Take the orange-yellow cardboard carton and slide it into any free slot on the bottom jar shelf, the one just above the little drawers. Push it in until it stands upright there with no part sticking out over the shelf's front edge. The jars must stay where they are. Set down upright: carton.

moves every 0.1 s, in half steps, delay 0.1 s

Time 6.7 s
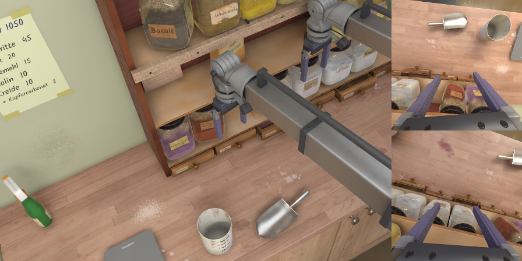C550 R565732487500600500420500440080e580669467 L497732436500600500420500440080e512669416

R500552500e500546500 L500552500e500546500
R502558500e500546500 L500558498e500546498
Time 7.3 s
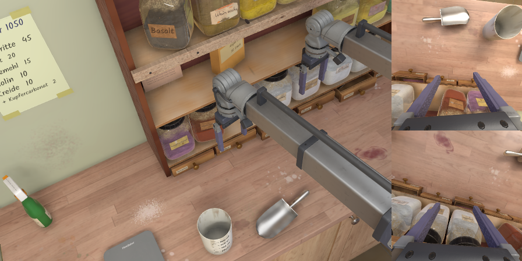C550 R565747487500600500420500440080e580684467 L497747436500600500420500440080e512684416

R502554498e500544500 L502554498e500544500
R500552498e500544500 L502552498e500544500
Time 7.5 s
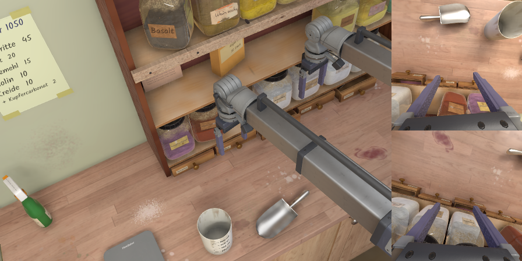C550 R565752487500600500420500440080e580689467 L497752436500600500420500440080e512689416

R500546498e500546500 L502546498e500546500
R500530498e500534500 L500532500e500534500
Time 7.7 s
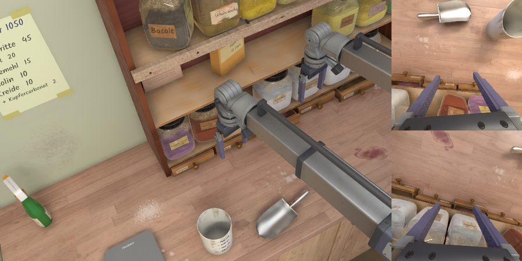C550 R565757487500600500420500440080e580694467 L497757436500600500420500440080e512694416

R502512500
hold
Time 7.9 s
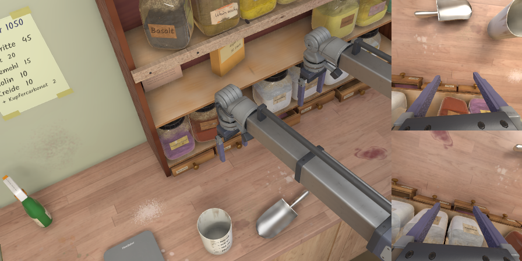C550 R565759487500600500420500440080e580696467 L497759437500600500420500440080e512696416

hold
hold
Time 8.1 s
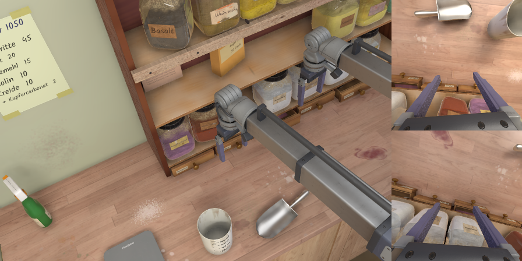C550 R565759487500600500420500440080e580696467 L497759437500600500420500440080e512696416

L502498498
R502498498502500502500 L500498500502500502500
R505498493507500505500 L495496505509504507500
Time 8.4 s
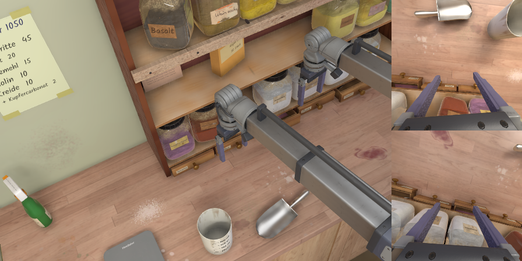C550 R565759487500600500420500440080e580696467 L497759437500600500420500440080e512696416

R511496489515500510500 L489494509518508512500
R518492484522500517500 L485490512524510517500
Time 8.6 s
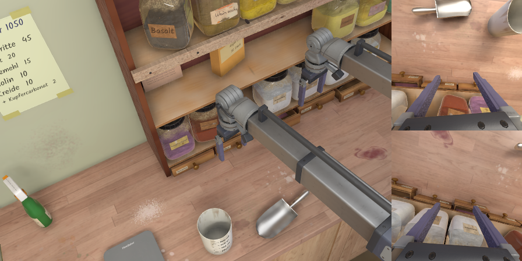C550 R566759486496600505420500440080e583696463 L495759438496600506418500443080e513696414

R522486481527500521500 L482486514529510519500
R522480481531500522500 L482480516531512520500
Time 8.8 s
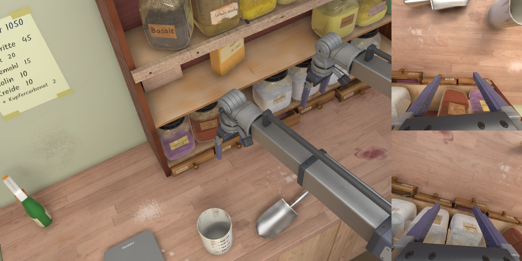C550 R568758484489598515420500440080e590696455 L493758440489598517416500446080e515696409

R520476481531500522500 L482474516533512520500
R522470481531500522500 L484470514532512518500
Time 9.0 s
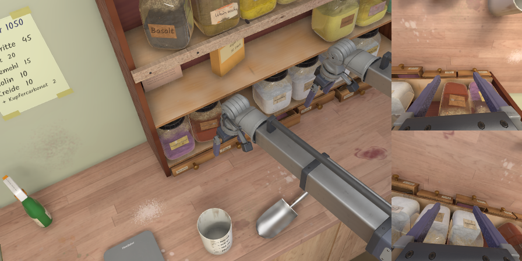C550 R570756483481595526420500440080e597696446 L491755441484595528414500450080e517696404

R522464483531500522500 L484464514532512518500
R522460481529500523500 L486460514532512518500
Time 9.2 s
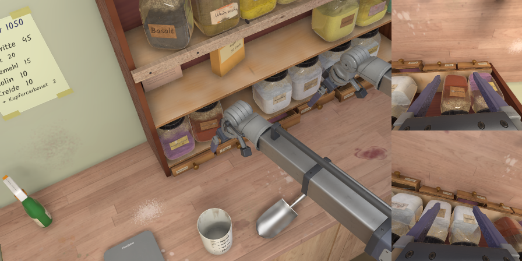C550 R572752481474589536420500440080e604696438 L490752443479589540411500454080e518696398

R522456481529500523500 L488456514532512516500
R522450481529500523500 L488452514534512516500
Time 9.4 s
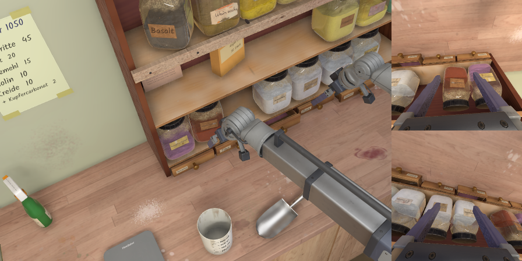C550 R574748479466583545420500440080e610696430 L488748445476583551409500458080e519696393

R522446481531500522500 L488446516534512516500
R522442481531500522500 L490442517534512514500
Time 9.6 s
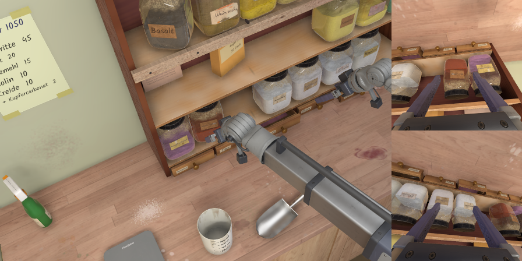C550 R577743477460574554420500440080e616696423 L487743446474574562408500462080e520696389

R522440481529500523500 L490438519536514512500
R520442483527500521500 L489436524534514512500
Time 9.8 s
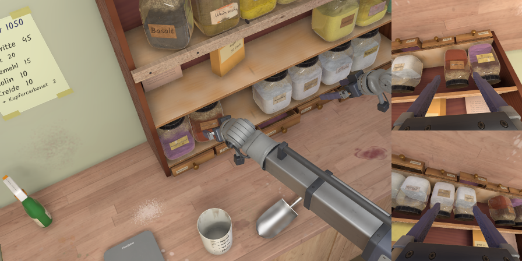C550 R579737475454565561420500440080e622696416 L486737448474565572406500466080e519696385

R516448484522500517500 L490434530534514512500
R513458488518500512500 L493430537535516510500
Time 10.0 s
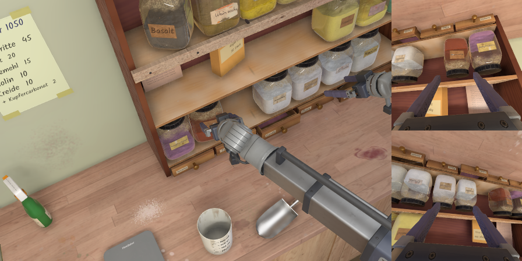C550 R581731473450556566420500440080e626696411 L485730451476554580404500471080e517696383

R509470493513500508500 L491430543535516510500
R505482495507500505500 L491428556535518508500
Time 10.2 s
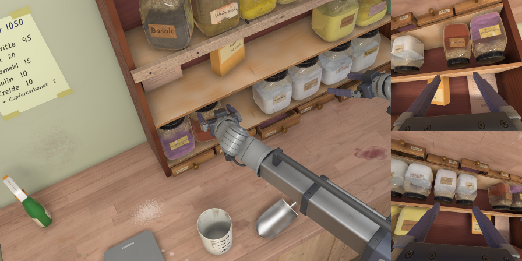C550 R582728472449551569420500440080e628696409 L484723456479543588403500477080e514696383

L491430572533520506500
L491438586529520504500
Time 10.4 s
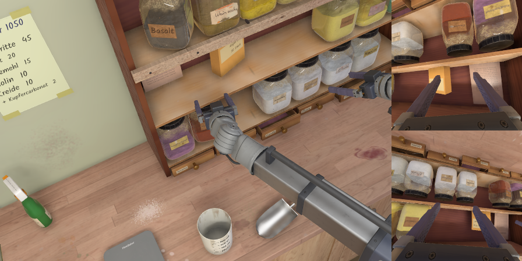C550 R582727472448550570420500440080e629696408 L483716463485532594401500484080e510696387

L496450597523522503500
L506468596514524502500
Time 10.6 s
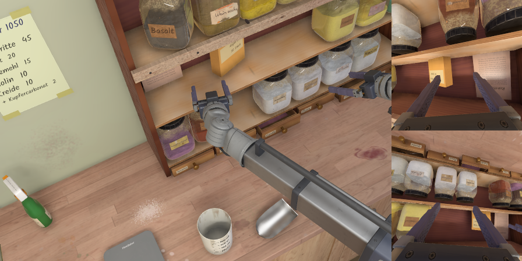C550 R582727472448550570420500440080e629696408 L482711473492524597400500491080e504696395

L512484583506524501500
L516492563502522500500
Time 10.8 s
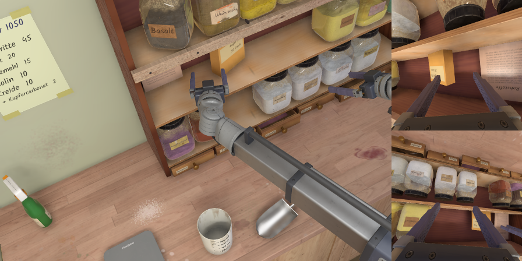C550 R582727472448550569420500440080e629696408 L483710483500521598400500500080e500696403

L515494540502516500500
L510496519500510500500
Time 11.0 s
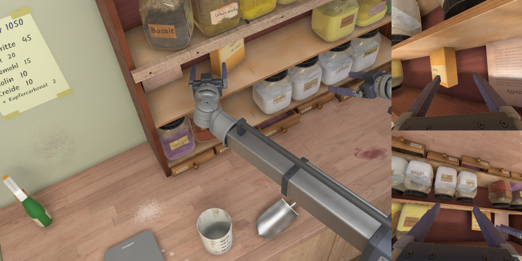C550 R582727472448550569420500440080e629696408 L484709487506521598400500507080e497696408

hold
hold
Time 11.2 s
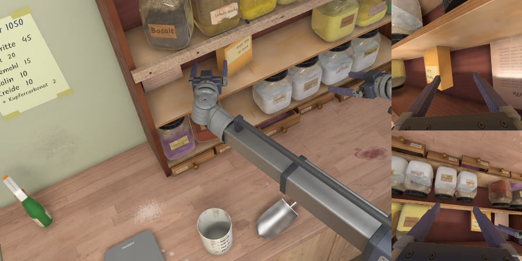C550 R582727472448550569420500440080e629696408 L485709488508521597400500508080e497696409

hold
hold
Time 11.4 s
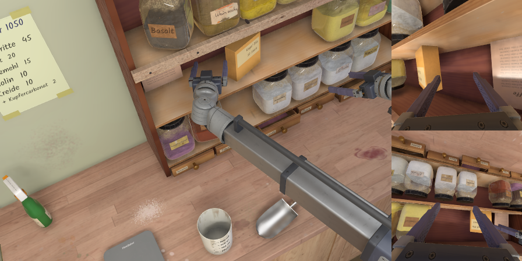C550 R582727472448550569420500440080e629696408 L485709488508521597400500508080e497696409

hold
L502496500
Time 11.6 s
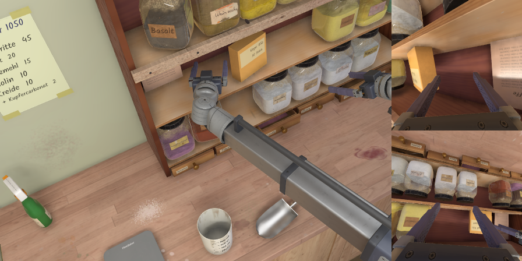C550 R582727472448550569420500440080e629696408 L485709488508521597400500508080e497696409

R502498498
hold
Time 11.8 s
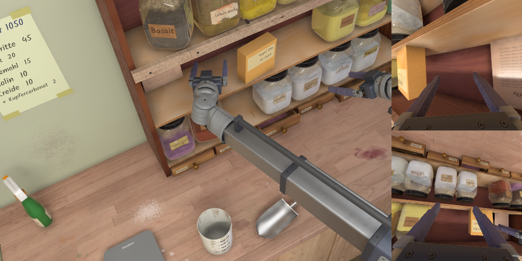C550 R582727472448550569420500440080e629696408 L485709488508521598400500508080e497696409

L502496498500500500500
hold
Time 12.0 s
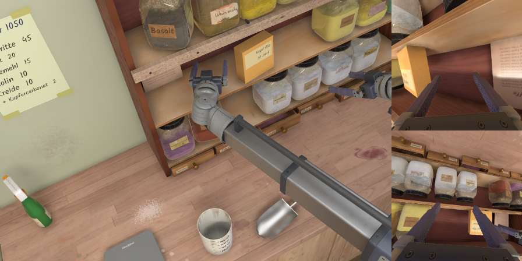C550 R582727472448550569420500440080e629696408 L485709488508520598400500508080e497696409

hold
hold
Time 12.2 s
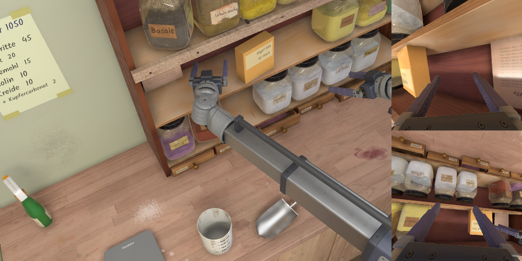C550 R582727472448550569420500440080e629696408 L485709488508520598400500508080e497696408

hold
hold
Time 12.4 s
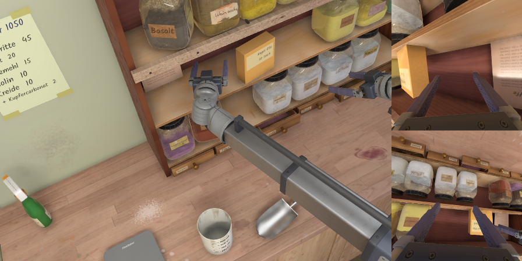C550 R582727472448550569420500440080e629696408 L485709488508520598400500508080e497696408

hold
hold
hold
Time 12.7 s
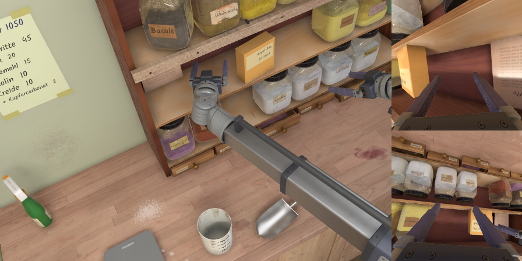C550 R582727472448550569420500440080e629696408 L485709488508520598400500508080e497696408

L499498476500506500500
L498498454500512500500
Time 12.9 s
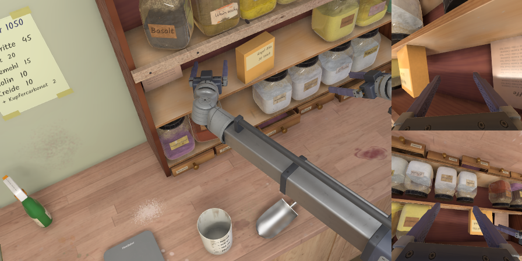C550 R582728472448550569420500440080e629696408 L485709487510520597400500510080e496696407

L506496437500522500500
L520496437500530500500
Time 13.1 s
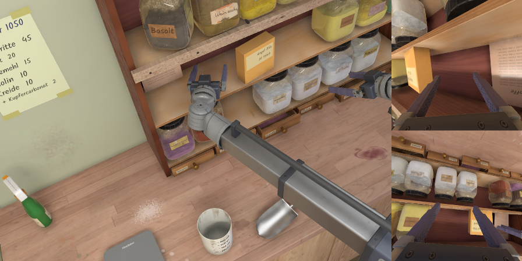C550 R582727472448550569420500440080e629696408 L485709480516520597401500517080e493696402

L539496459500536500500
L553496489500538500500
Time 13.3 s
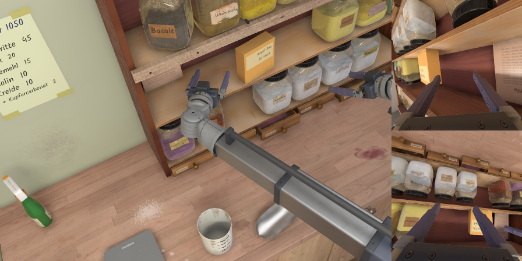C550 R582727472448550569420500440080e629696408 L489709475528520594404500529080e489696399

L563496516500538500500
L566496532500536500500
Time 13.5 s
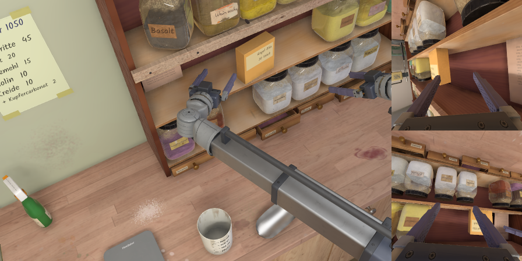C550 R582727472448550569420500440080e629696408 L495709476541520589409500542080e488696403

L568496544500538500500
L566498548500538500482
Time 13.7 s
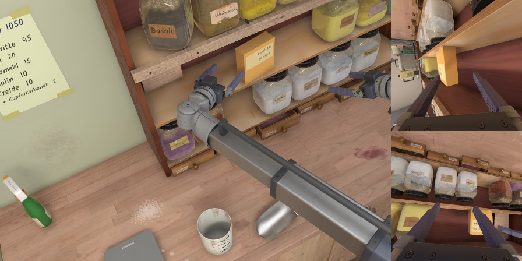C550 R582727472448550569420500440080e629696408 L502709481552520583416500554080e487696411

L567498552500538500500
L565498552500536500500
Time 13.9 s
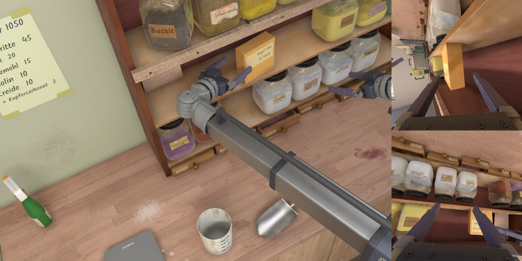C550 R582727472448550569420500440080e629696408 L509709486563520575424500565080e486696421

L560496549500530500500
L551498540500522500500
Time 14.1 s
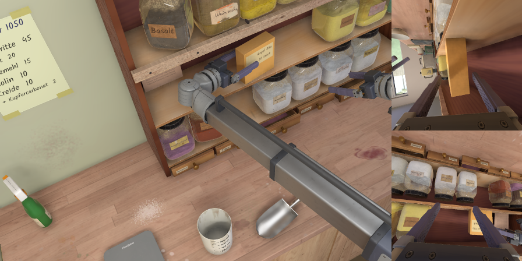C550 R582728472448550569420500440080e629696408 L515709492572520567432500573067e487696431

L544498529500516500500
L531496520500510500500
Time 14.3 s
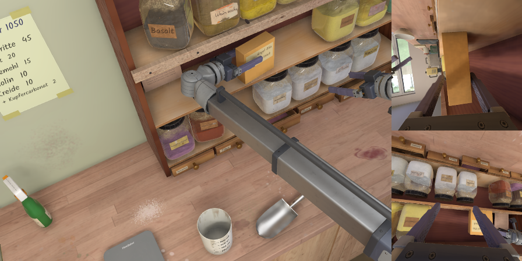C550 R582728472448550569420500440080e629696408 L520709495576520562436500577062e488696437

L517496510
hold
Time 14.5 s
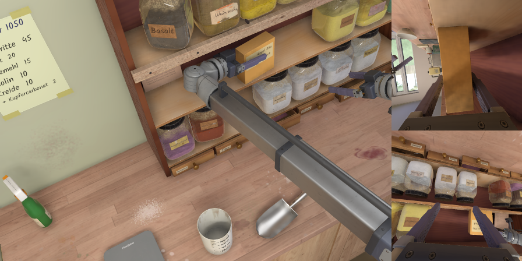C550 R582728472448550569420500440080e629696408 L522709497577520561438500579062e489696439

hold
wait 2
L500498498500500500497
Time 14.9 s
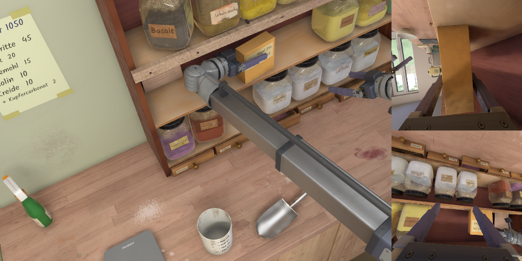C550 R582728472448550569420500440080e629696408 L522709497577520561438500578062e490696439

hold
hold
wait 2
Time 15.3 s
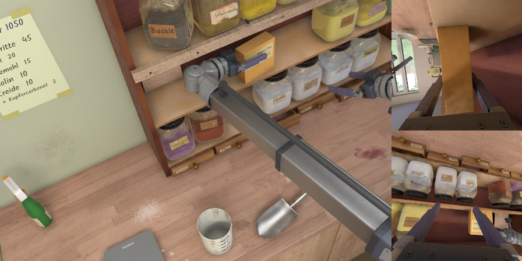C550 R582727472448550569420500440080e629696408 L522709497577520561438500578059e489696439

L502496500500500500497
hold
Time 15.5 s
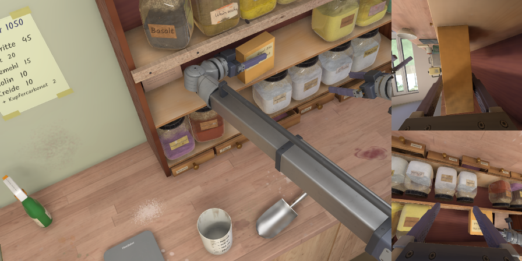C550 R582727472448550569420500440080e629696408 L522709497577520561438500578056e489696439

L502498500500500500497
hold
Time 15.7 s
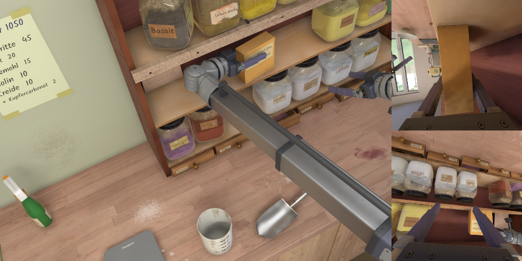C550 R582727472448550569420500440080e629696408 L522709497577520561438500578053e490696439

L500498498500500500497
hold
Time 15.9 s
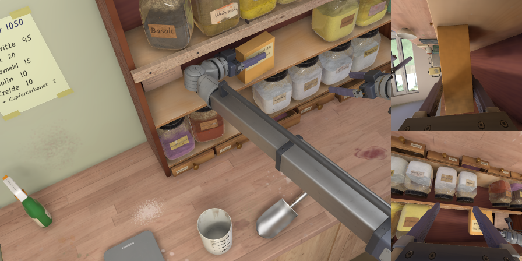C550 R582728472448550569420500440080e629696408 L522709497577520561438500578050e490696439

L502496498500500500497
hold
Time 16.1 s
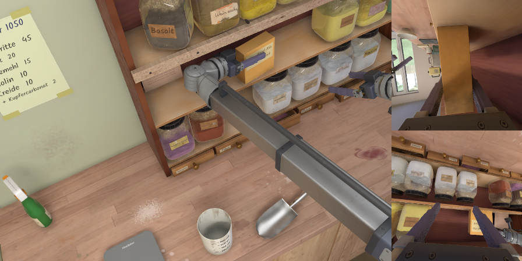C550 R582728472448550569420500440080e629696408 L522709497577520561438500578047e489696439

L502498498500500500497
hold
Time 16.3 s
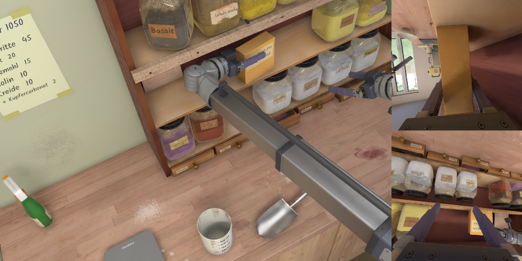C550 R582727472448550569420500440080e629696408 L522709497577520561438500579044e490696439

L500498498500500500497
hold
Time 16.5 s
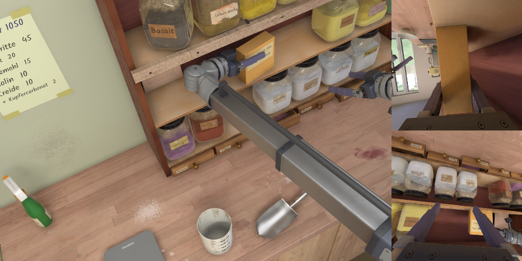C550 R582727472448550569420500440080e629696408 L522709497577520561438500579042e489696439

L500496500500500500497
hold
